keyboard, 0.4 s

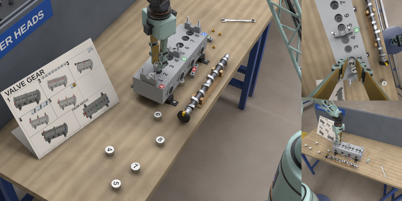R 29 1264 1363, 0 100 -1, 56 0 -83, 33. Camera 1438, 0 74 67, 100 0 0

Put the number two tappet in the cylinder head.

> d1 f5 x32
